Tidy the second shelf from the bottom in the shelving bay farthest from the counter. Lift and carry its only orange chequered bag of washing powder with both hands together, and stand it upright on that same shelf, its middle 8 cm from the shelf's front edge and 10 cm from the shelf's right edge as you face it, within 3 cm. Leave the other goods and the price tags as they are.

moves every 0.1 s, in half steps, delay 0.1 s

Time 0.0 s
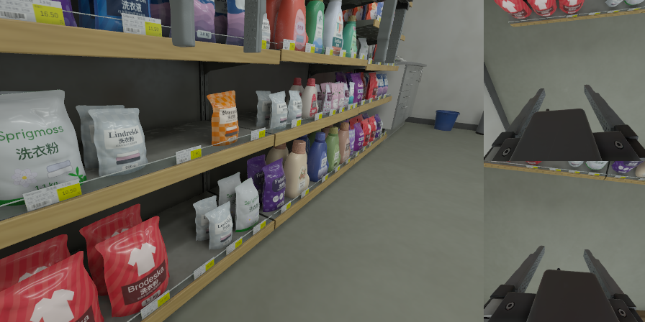C521 R567495388500600500563500577080e598391358 L492495316500600500563500577080e524389290

hold
B501497500
B502489500
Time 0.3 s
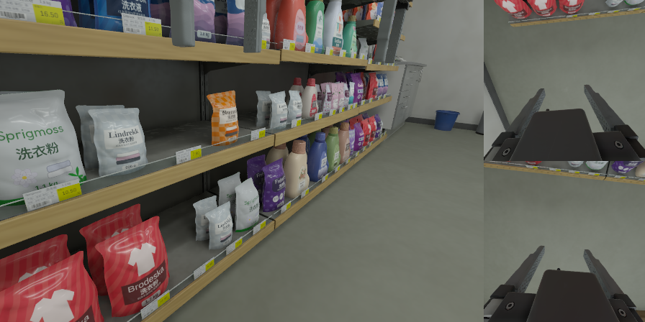C521 R567495388500600500563500577080e599391358 L492495317500600500563500577080e524389290

B504478500
B506466500
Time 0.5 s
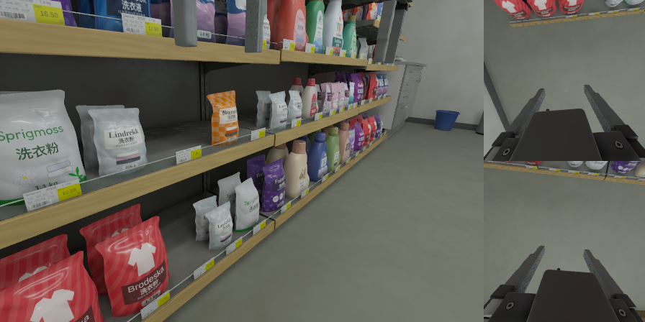C521 R568495391500600500563500577080e600391361 L493495319500600500563500577080e526389293

B508456500
B509447501
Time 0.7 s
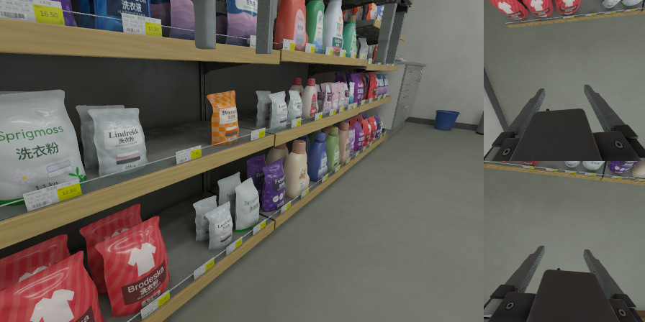C521 R572495398500600500563500577080e604391369 L497495327500600500563500577080e530389301

B511440501
B512434501
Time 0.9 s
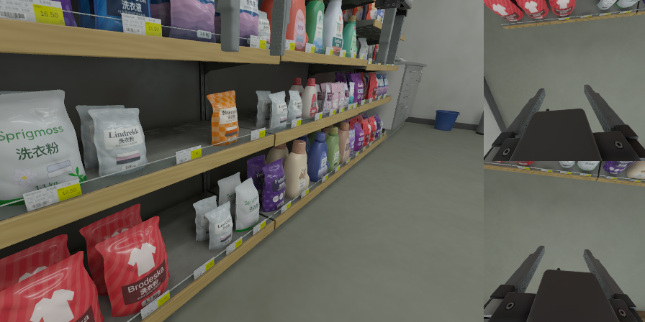C521 R578495408500600500563500577080e610391379 L503495337500600500563500577080e536389311

B512431500
B512429500
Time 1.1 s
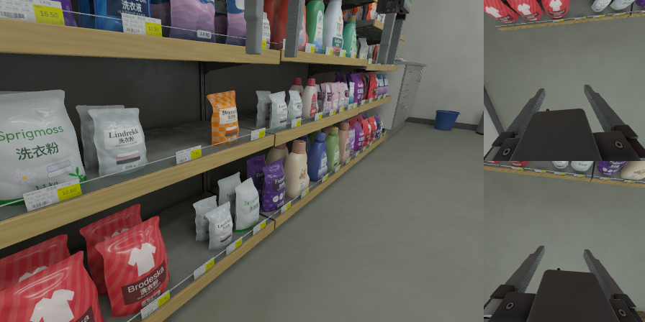C521 R585495421500600500563500578080e617391392 L510495350500600500563500577080e543389323

B513430500
B513432501
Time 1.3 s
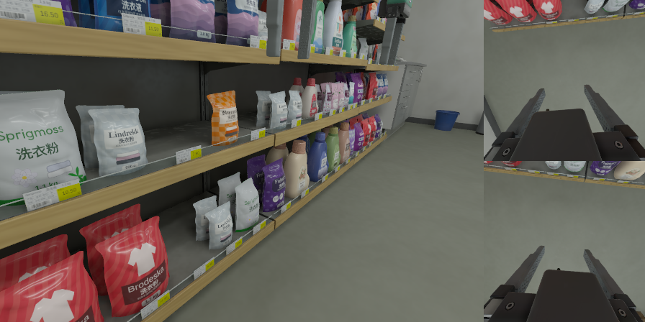C521 R594495437500600500563500578080e624391404 L519495366500600500563500577080e550389336

B512436501
B510442500
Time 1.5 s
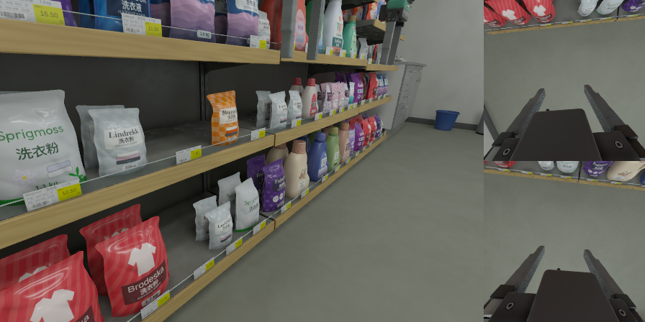C521 R599495446500600500563500578080e631391416 L524495374500600500563500578080e556389348

B509449500
B505459500
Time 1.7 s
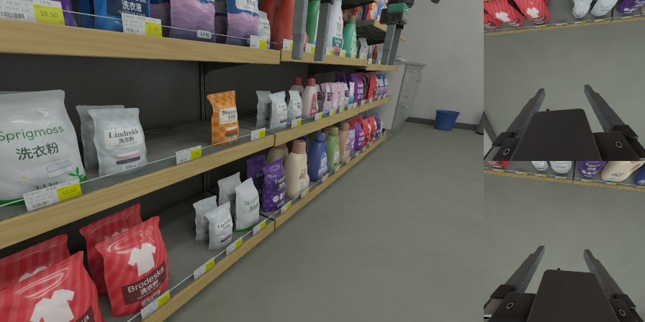C521 R605495457500600500563500578080e636391426 L531495386500600500563500578080e562389357

B501469500
B499480500
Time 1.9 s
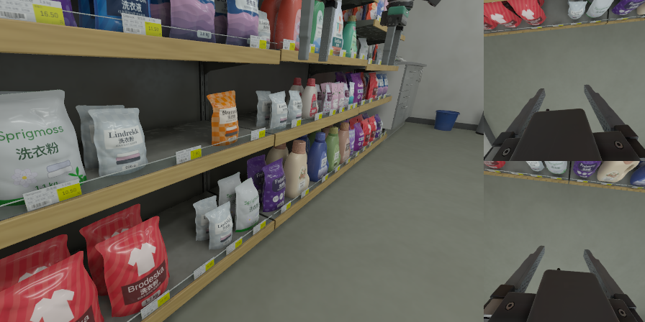C521 R608495461500600500563500578080e640391431 L533495390500600500563500578080e566389363

hold
hold
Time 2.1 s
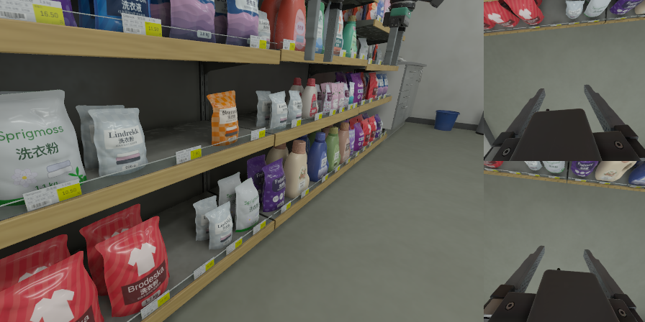C521 R610495463500600500563500578080e642391433 L535495392500600500563500578080e568389365

hold
hold
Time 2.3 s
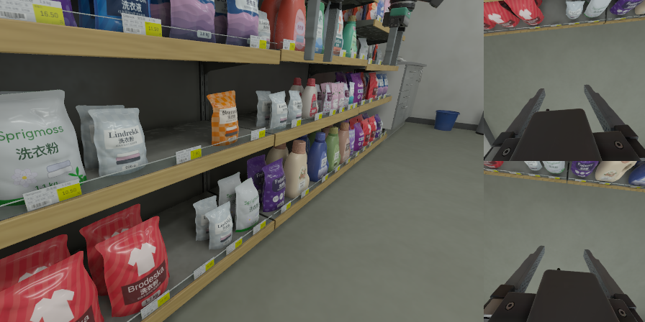C521 R609495462500600500563500578080e641391433 L535495391500600500563500578080e567389365

hold
hold
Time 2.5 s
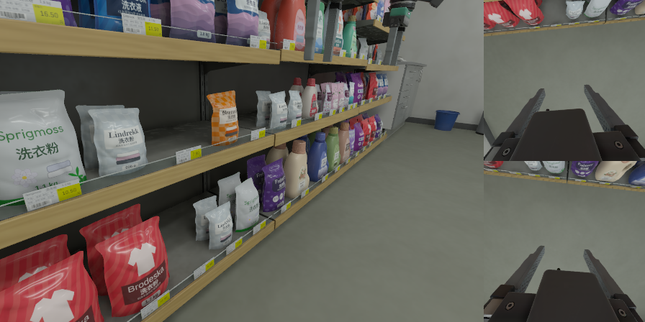C521 R609495462500600500563500578080e641391433 L535495391500600500563500578080e567389364

hold
R500504500 L500504500
R500510500e500510500 L500510500e500510500
R500518500e500518500 L500518500e500518500
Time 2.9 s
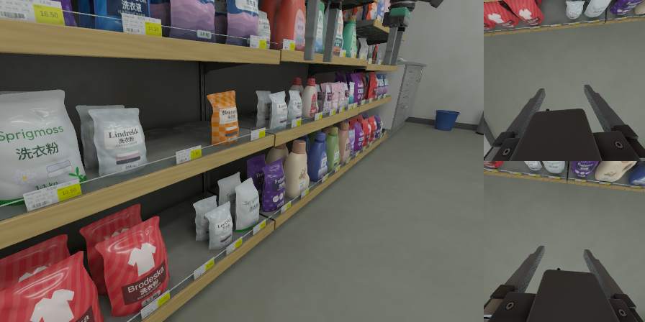C521 R610496462500600500563500578080e641391433 L535496391500600500563500578080e567389365

R500526500e502528499 L500526500e503530497
R500532500e502536499 L500534500e502536499
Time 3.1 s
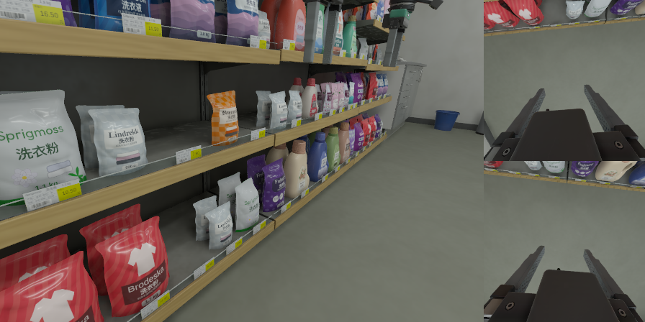C521 R609497462500600500563500578080e641393433 L535497391500600500563500578080e567392365

R500542500e501542498 L500542500e501544498
R500548500e500548500 L500550500e500548500
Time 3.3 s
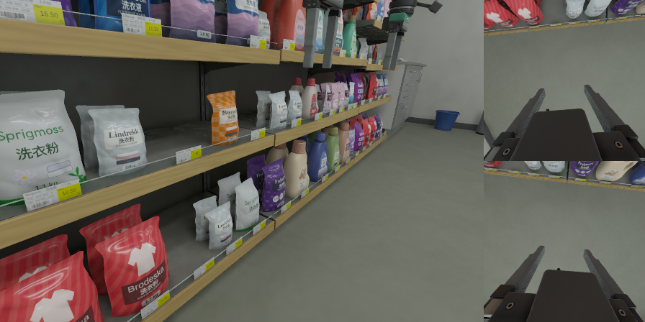C521 R609500462500600500563500578080e641397433 L535500391500600500563500578080e567395365

R500558500e497552503 L500556500e494550505
R500564500e491552508 L500564500e489550509
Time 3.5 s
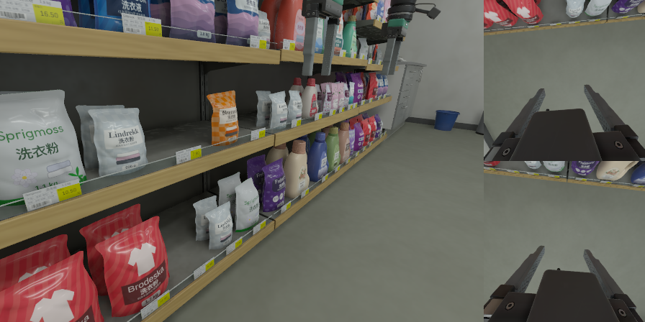C521 R610506462500600500563500578080e641401433 L535506391500600500563500578080e567399365

R499562502e494552507 L500562500e490550507
R500558500e494552505 L500558500e492550506
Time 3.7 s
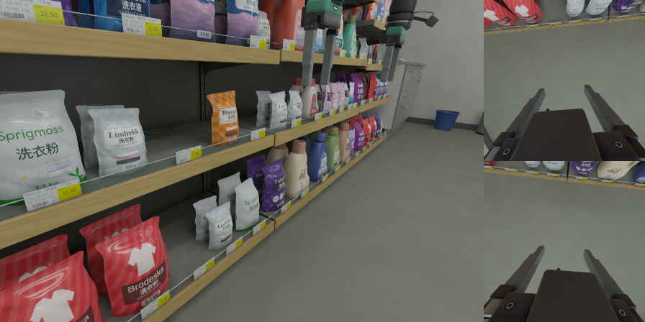C521 R610510462500600500563500578080e640406434 L535510391500600500563500578080e566404366

R500552500e498552501 L499552502e498550501
R500552500e500552500 L500552500e498550501
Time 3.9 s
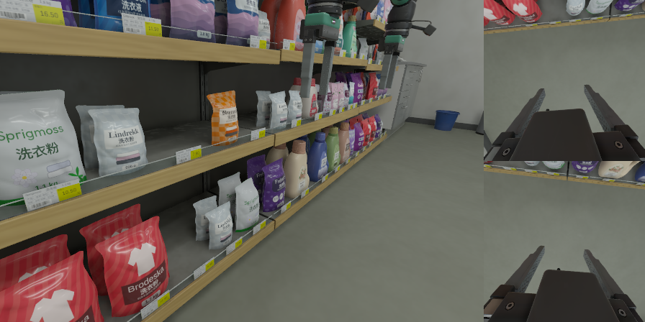C521 R610515462500600500563500578080e640410434 L535515391500600500563500578080e565408366

R500552500e500552500 L500552500e499552502
R500550500e501552498 L500550500e502554499
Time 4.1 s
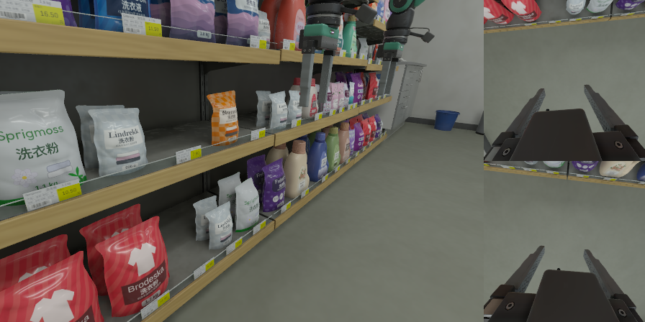C521 R610520462500600500563500578080e640414434 L535520391500600500563500578080e565412366

R500552500e500552500 L500552500e501552498
R500550500e501552498 L500550500e502554499
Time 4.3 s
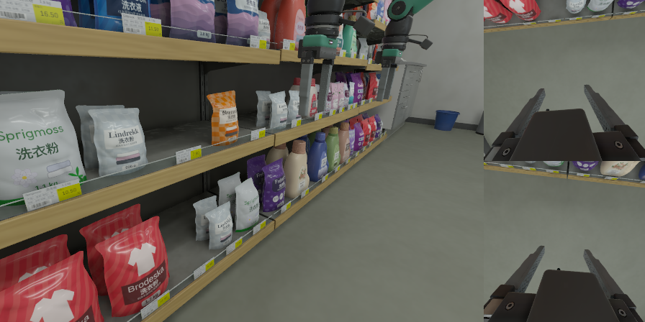C521 R610525462500600500563500578080e640419434 L535525391500600500563500578080e565417366

R500554500e499552502 L500554500e499552502
R498552499e500552500 L500552500e501554498
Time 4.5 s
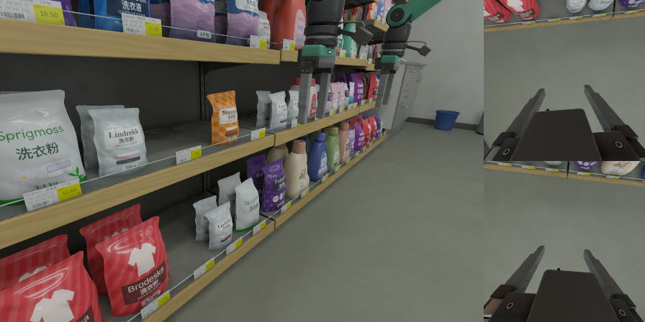C521 R610528462500600500563500578080e640423434 L535528391500600500563500578080e565421366

R500552500e501554498 L500552500e502554499
R500552500e500554500 L500552500e500554500
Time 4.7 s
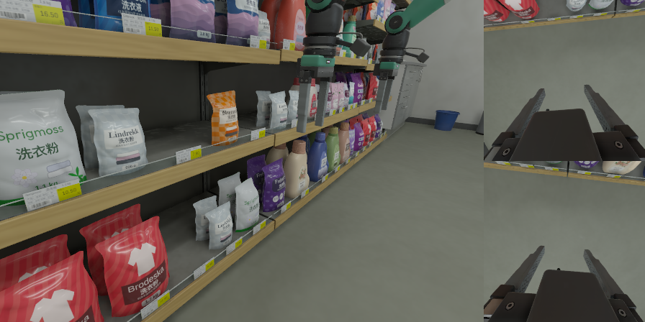C521 R609533462500600500563500578080e640428434 L535533391500600500563500578080e565426366

R500552500e500552500 L500554500e500552500
R500552500e500552500 L500552500e500552500
